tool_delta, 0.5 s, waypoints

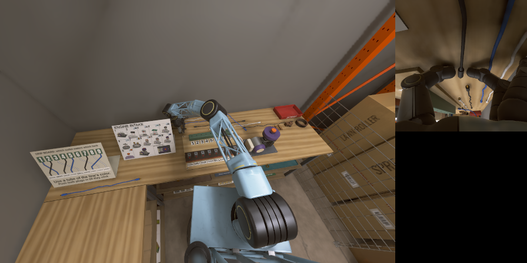R -131 999 786, 36 93 5, 5 -7 100, 22, tips 0 -24 157, 30 124 157, 0 22 160, -30 125 157. Base. Head 3 53. Camera 1004, 0 80 60, 100 0 0

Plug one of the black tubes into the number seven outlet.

R501501503499500501486t500506501i500500500m500491500r500500500 B500500500
